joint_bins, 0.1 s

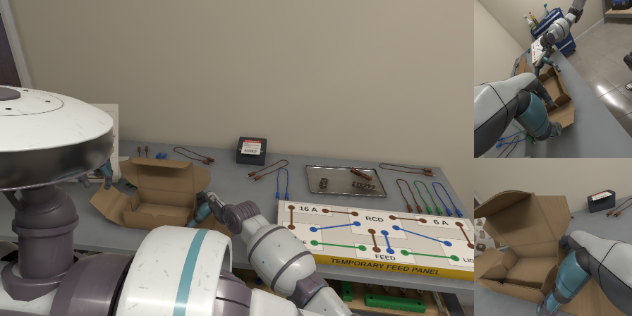R joints 50 40 -42 107 53 -38 60, 711 -25 887, -1 80 -60, 100 1 0, 119, tips 22 -13 150, 30 138 146, 7 136 152. L joints 89 59 -66 98 106 -71 -56, 688 265 1002, 5 1 -100, -5 100 1, 25, tips 21 -27 153, 22 -90 155, 9 -54 92. Torso joints 481. Base. Camera -223 -279 1711, 85 9 -53, 12 -99 3

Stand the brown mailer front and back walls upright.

128 128 128 127 128 128 128 247 128 128 128 128 128 128 128 128 128 128 129 127 122 132 124 122 53 128 128 128 128 128 128 128 128 128 129 128 128 128
